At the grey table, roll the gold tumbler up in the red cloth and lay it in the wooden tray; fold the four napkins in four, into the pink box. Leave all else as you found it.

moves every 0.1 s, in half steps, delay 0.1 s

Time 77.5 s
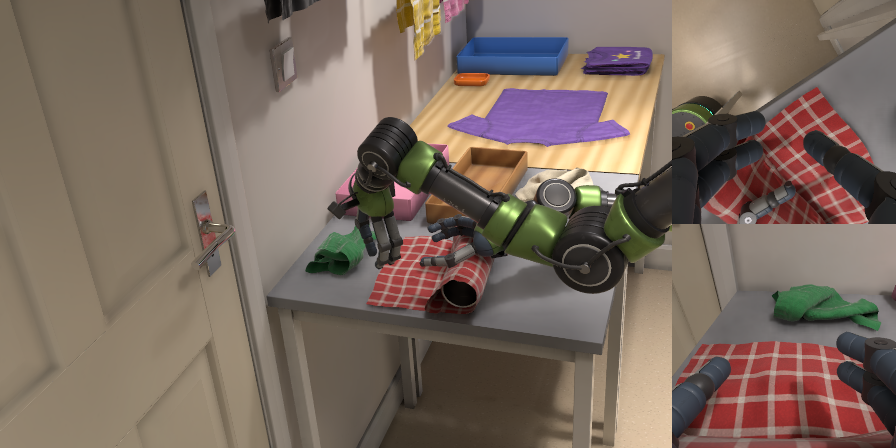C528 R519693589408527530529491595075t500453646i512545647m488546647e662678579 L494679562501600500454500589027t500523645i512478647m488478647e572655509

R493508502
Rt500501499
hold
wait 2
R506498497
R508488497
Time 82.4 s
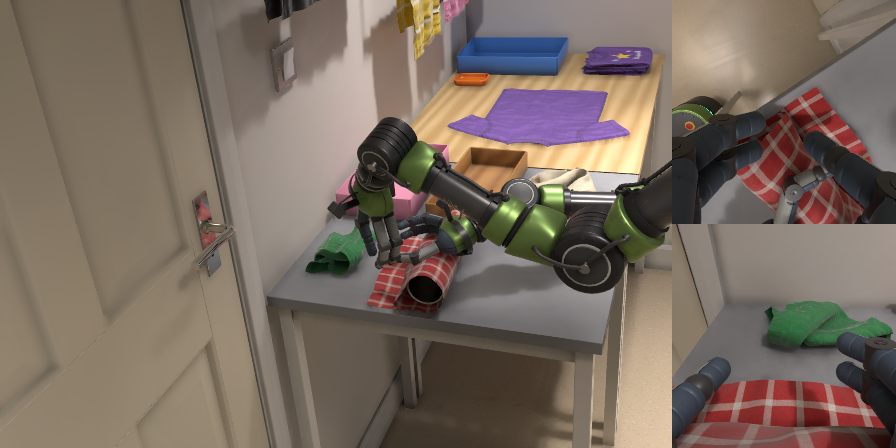C528 R504693594409526533532490594075t500453645i512545647m488545647e646673582 L494679562501600500454501589027t500523645i512478647m488478647e572655509

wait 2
Rm500499500
hold
R506502497
R506494497
R513484495
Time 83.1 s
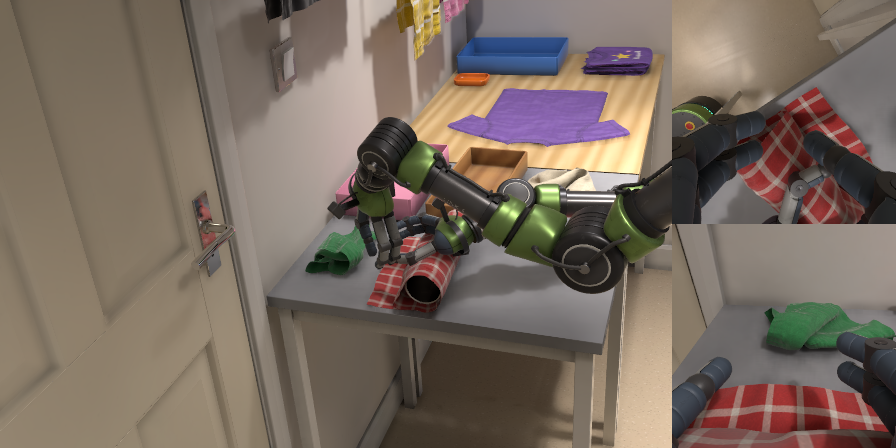C528 R503693595409526533531490594075t500454646i512545647m488546646e645673582 L494679562501600500454501589027t500523645i512478647m488478647e572655509

R521474492
R532470489
R542474484
R546484482
R547492481500500500500
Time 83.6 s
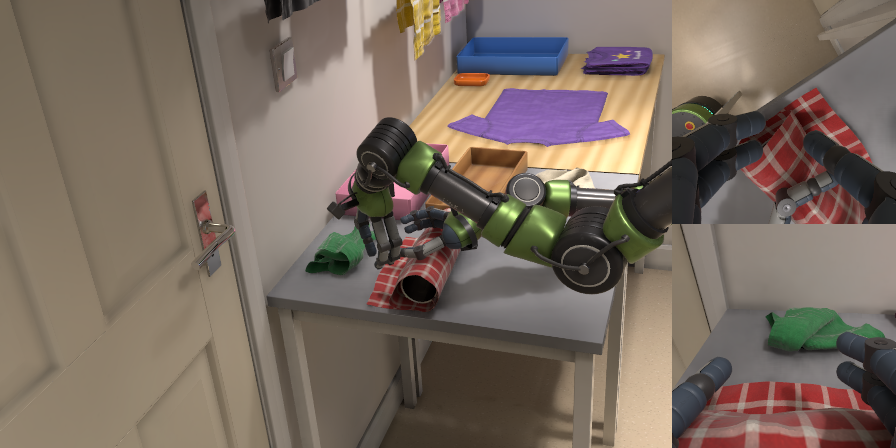C528 R508689593409525534532489594074t500454646i512545647m488545647e650675581 L493679562501600500454501589027t500523645i512478647m488478647e573655509

R542498484
R536506487
R524506492
hold
hold
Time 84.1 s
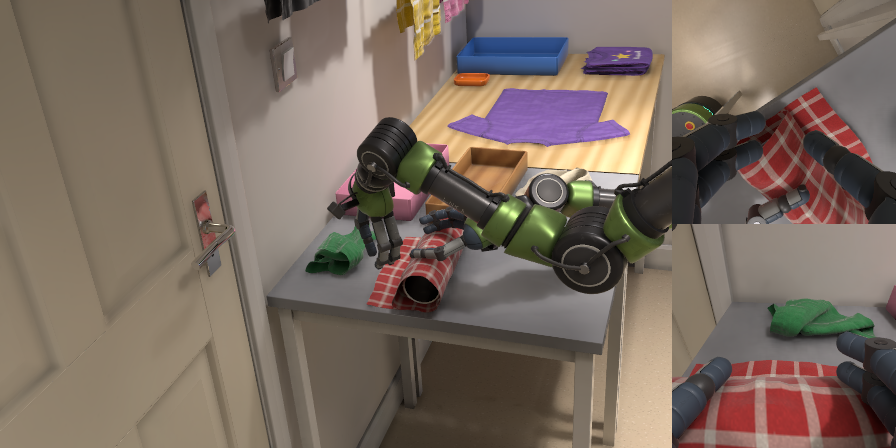C528 R516689589409525534532489594074t500454646i512545647m488545647e658677579 L493679562501600500454501589027t500523645i512478647m488478647e573655509

hold
hold
hold
hold
hold
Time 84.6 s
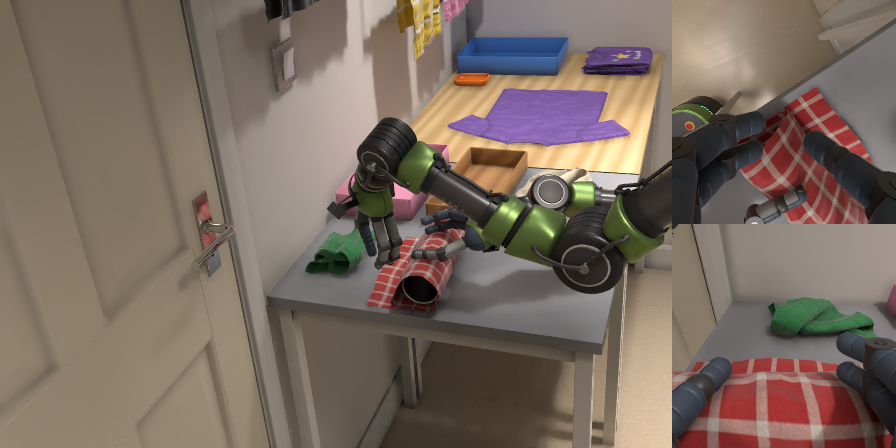C528 R516689589409525534532489594074t500454646i512545647m488545647e659677579 L493679562501600500454501589027t500523645i512478647m488478647e572655509

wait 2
R503500500
R504504498
R506510500
R507514498
R506514500
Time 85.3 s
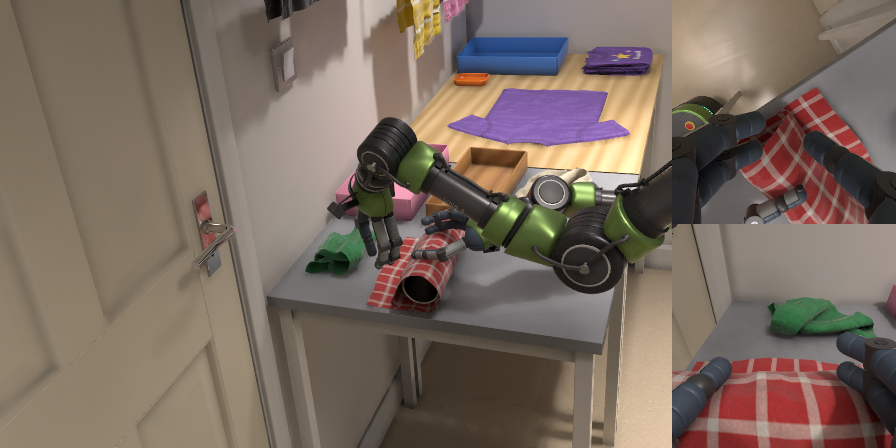C528 R516689589409525534532489594074t500454646i512545647m488545647e659677579 L494679562501600500454501589027t500523645i512478647m488478647e573655509

R500512500
R493512505
R485512508
R478512510
R474514511499502499500
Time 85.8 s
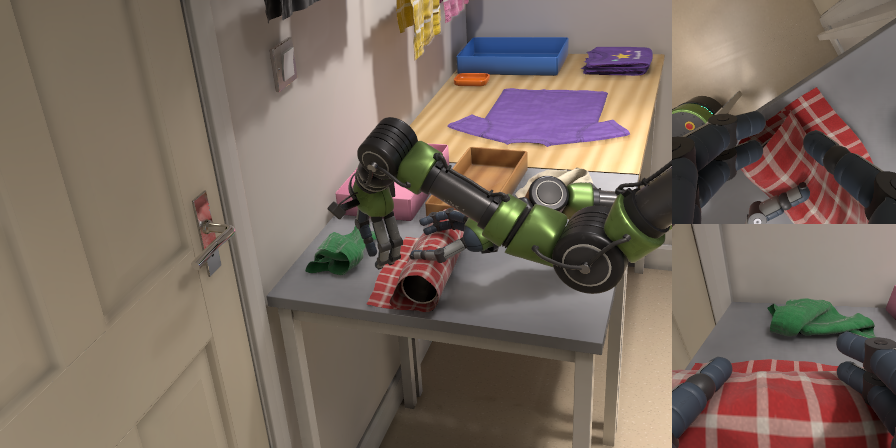C528 R515690590409524534532489594074t500454646i512545647m488545646e658677580 L494679562501600500454500589027t500523645i512478647m488478647e572655509

R472516513
R472516513t500499500
R472516513m500500501
R472514513m500501500
R474514511501502499500
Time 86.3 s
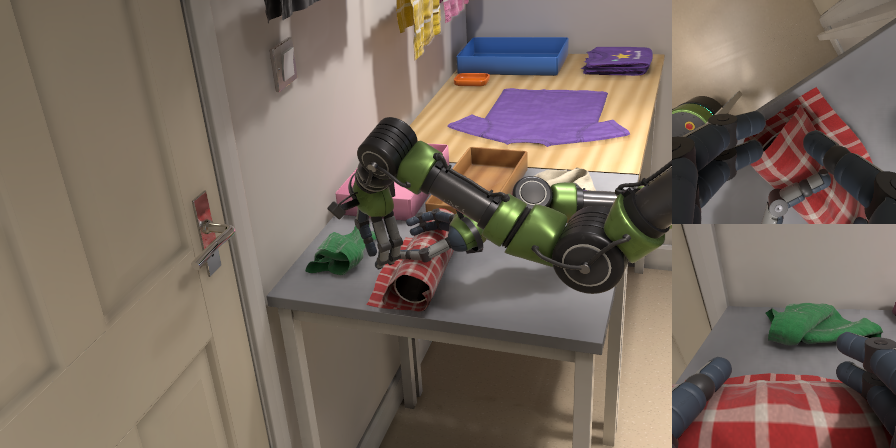C528 R508690592409525534533490594075t500453645i512545647m488545647e651675581 L494679562501600500454500589027t500523645i512478647m488478647e572655509

R472514513
R472514513
R474514511
R474514511
R474512511
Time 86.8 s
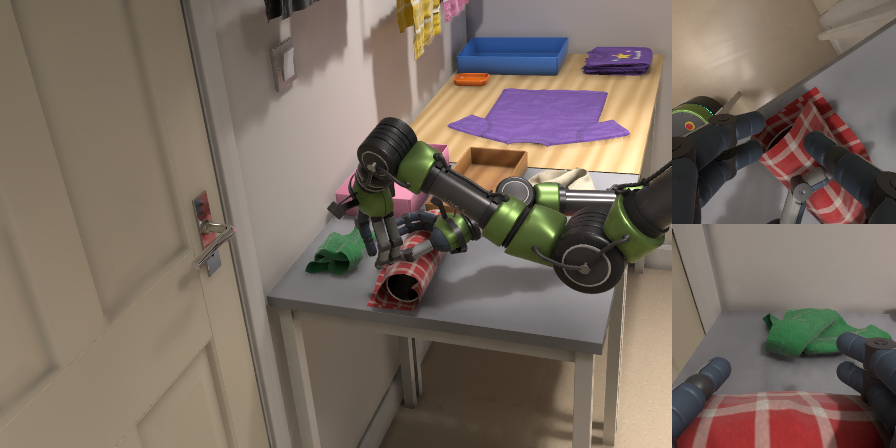C528 R501691595410526535533490594075t500453645i512545647m488545647e643672582 L494679562501600500454500589027t500523645i512478647m488478647e572655509

R472514513
R472514513
R472514513503502500500t500501500
R474516514
R475514513
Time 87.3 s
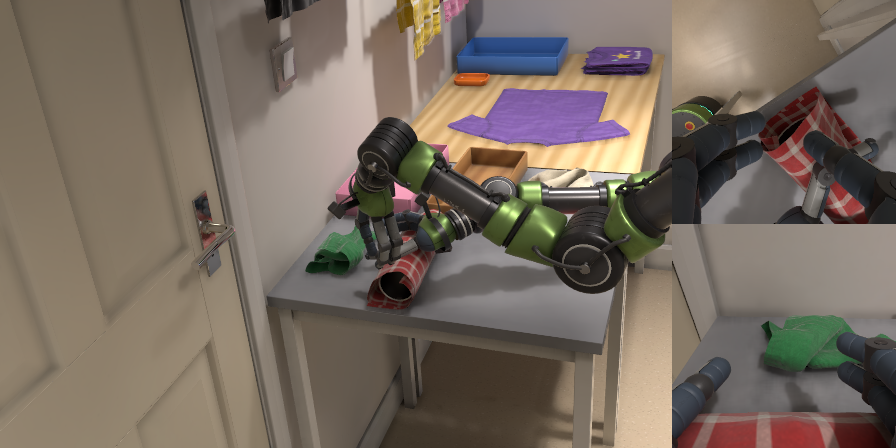C528 R494692598410526535534491594075t500453645i512545647m488546647e636669583 L494679562501600500454500589027t500523645i512478647m488478647e572655509

R479512511m500499500
R483512509
R492510506
R499510501503500503500t500501500
hold
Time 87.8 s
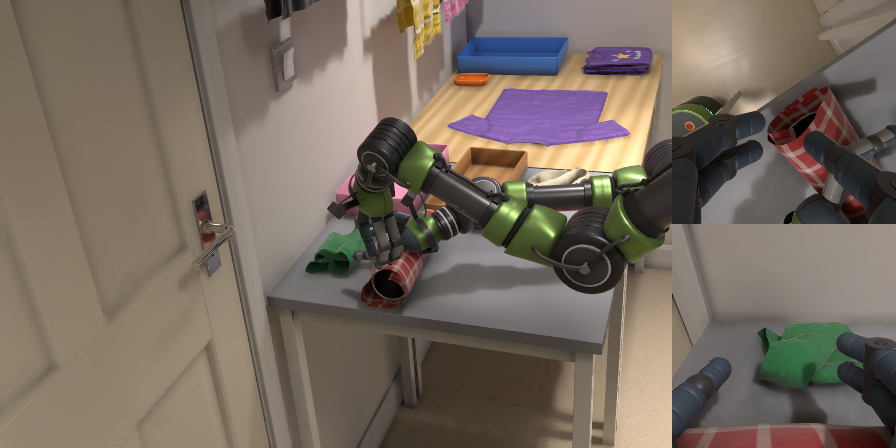C528 R489693600411527536534490593075t500453645i512545647m488546647e630665584 L493679562501600500454500589027t500523645i512478647m488478647e572655509

hold
hold
R508498500
R513488498
R524478492
R536470484 L503498500
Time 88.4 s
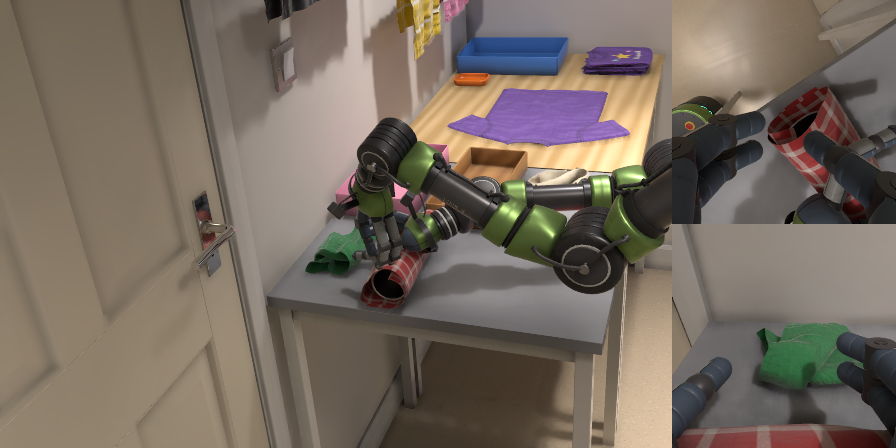C528 R489693600411527536535489593074t500454645i512545647m488545647e630665584 L493679562501600500454501589027t500523645i512478647m488478647e573655509

R549472479
R554484479
R546496482t500499500
R533506487
R518506492
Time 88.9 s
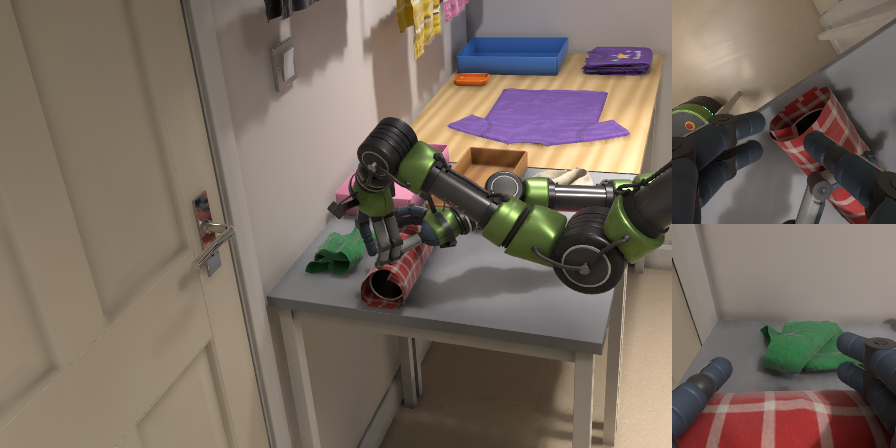C528 R498689596410526536534490593074t500454645i512545647m488545647e641671582 L494679562501600500454500589027t500523645i512478647m488478647e573655509

hold
R504500498
hold
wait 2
R503502500
R504508498
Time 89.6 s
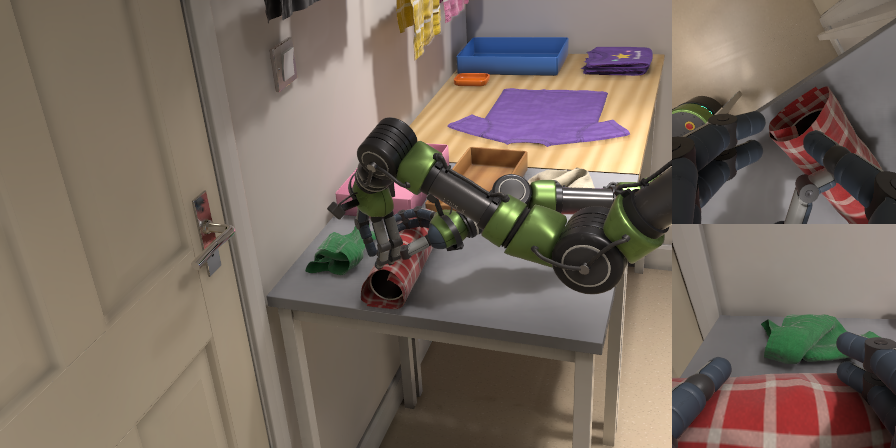C528 R500690595410525536535490593075t500453645i512545647m488545647e643672582 L494679562501600500454501589027t500523645i512478647m488478647e573655509

R507512498
R507514498
R503512500
R496510502
R487510505
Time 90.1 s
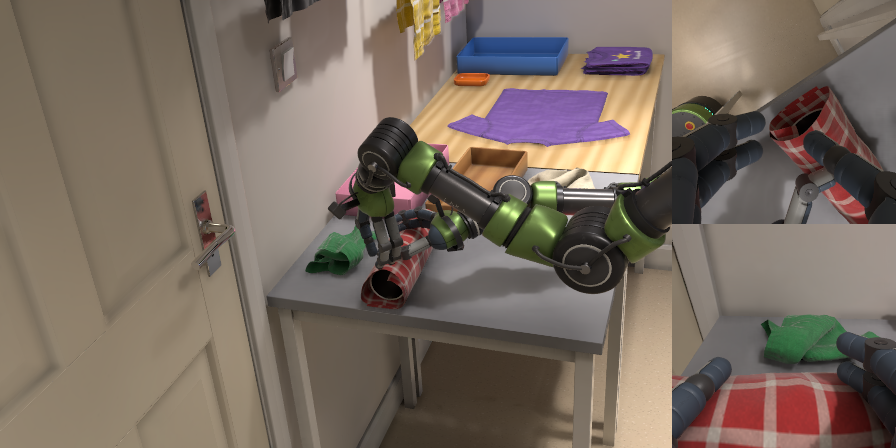C528 R501690595410525536535489593075t500453645i512545647m488546647e643672582 L494679562501600500454500589027t500523645i512478647m488478647e573655509

R482512508t500501500
R476512511
R475514513
R475514513499502499500
R475514513
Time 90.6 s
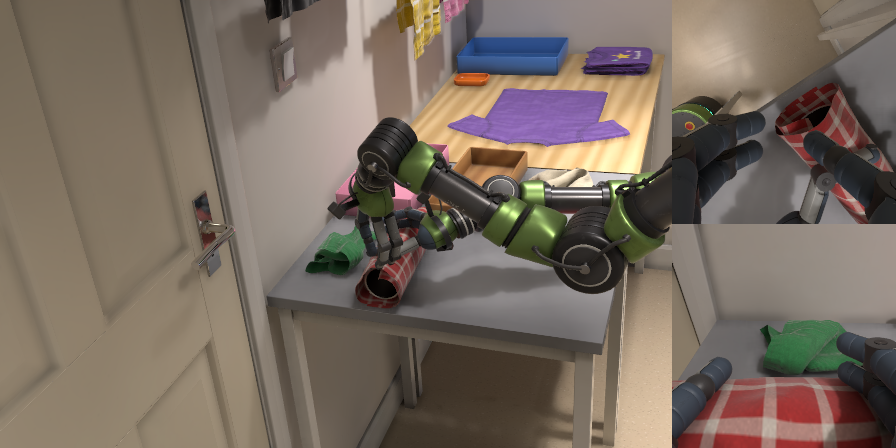C528 R495690597410525536535490593074t500454645i512545647m488546646e638670583 L494679562501600500454500589027t500523645i512478647m488478647e573655509

R475514513
R475514513500502500500t500500501
R477514514
R477514514
R478514512
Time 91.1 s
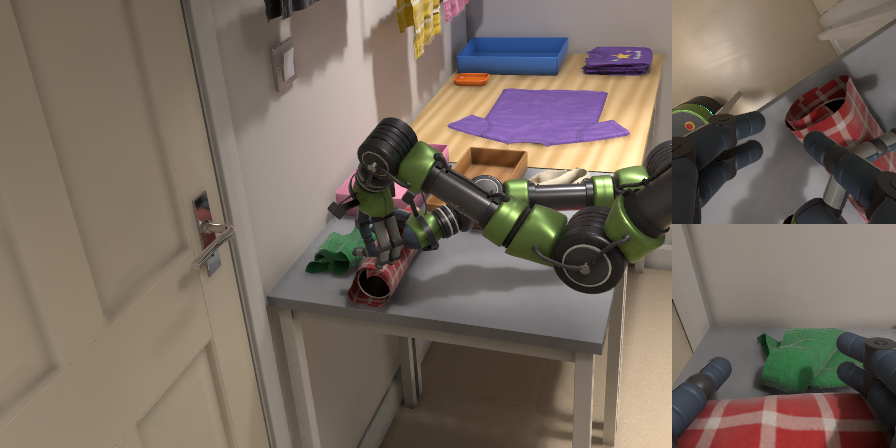C528 R489691600411525537536490593075t500453646i512545647m488546647e631666584 L494679562501600500454500589027t500523645i512478647m488478647e573655509

R482512511t500501500
R490512508
Rt500501499
hold
hold
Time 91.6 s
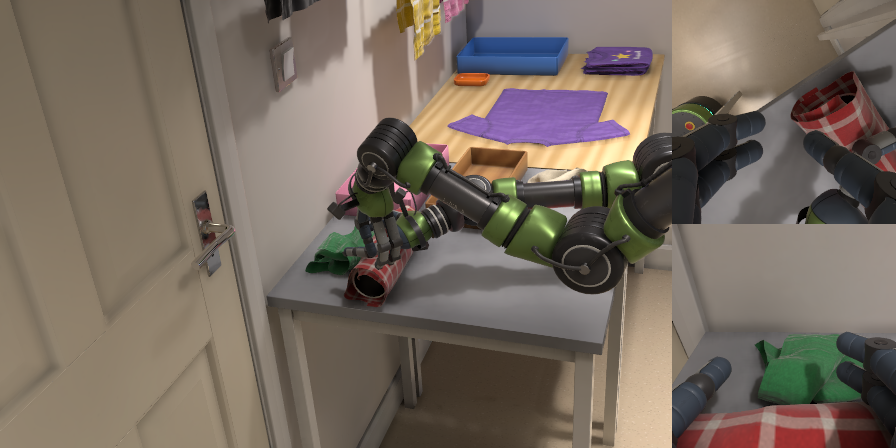C528 R485691602411526537536490593074t500453645i512545647m488545647e626662585 L494679562501600500454500589027t500523645i512478647m488478647e573655509

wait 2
R506508500
R506502500e500492500 L501492501e499492499
R506488500e500480500 L501478501e500478500
R506470500e500464500 L501460501e499462499
R506448500e500454500 L503446500e497450500
R504434498e500448500 L504436498e496444502
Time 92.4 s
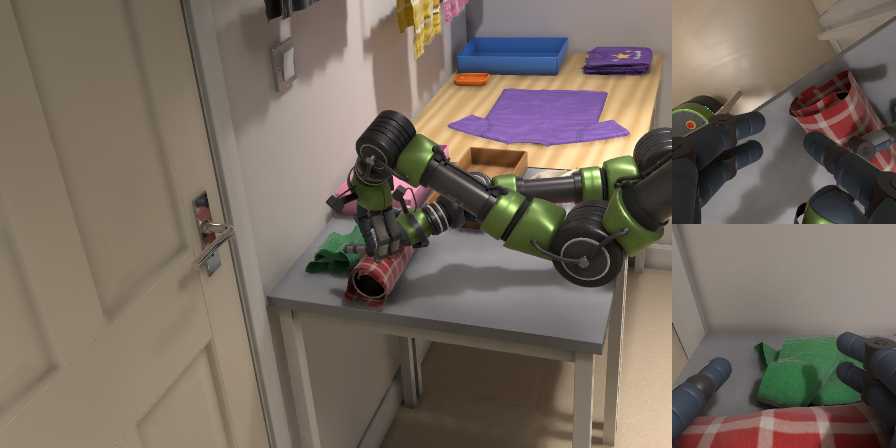C528 R485689602411526537536490593074t500453645i512545647m488545647e626660585 L493675562501600500454501589027t500523645i512478647m488478647e573652509

R504434498e497446500 L504436498e496444502
R503442500e496446502 L503442500e496446502
R503446500e496446502 L501448501e497448500
R503448500e496446502 L501450501e497448500
R503450500e496446502 L503450500e499448499
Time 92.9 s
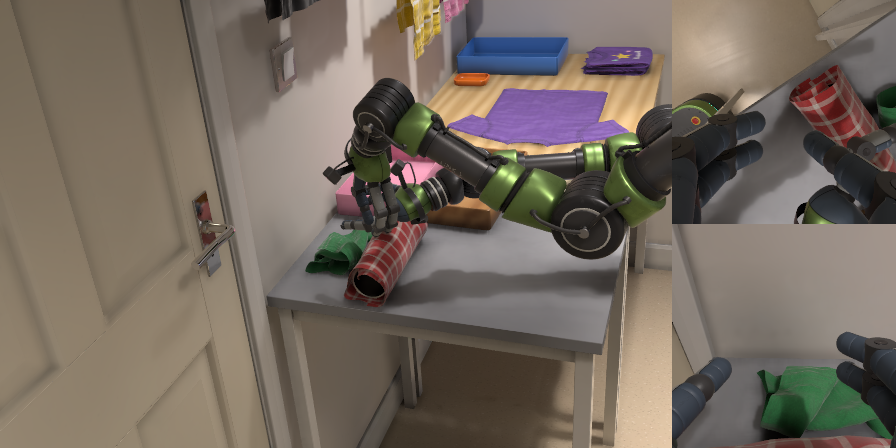C528 R485676602411525537536490593074t500453645i512545647m488545647e627649585 L493662562501600500454500589027t500523645i512478647m488478647e572641510

R503448500e496446502 L503450500e499448499
R503448500e494446500 L504450498e499448499
R503446500e496446502 L501448499e497448500
R503450500e494446500 L501450499e497448500
R503458500e494446500 L503458500e500450500
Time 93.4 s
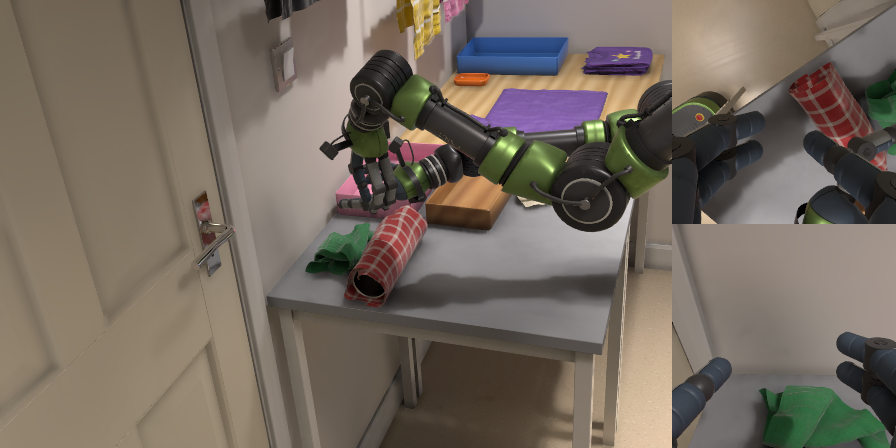C528 R485665602411525537536490593074t500453645i512545647m488545647e627637585 L493651562501600500454500589027t500523645i512478647m488478647e572629509

R503472500e493454502 L503472500e501462499
hold
hold
hold
hold
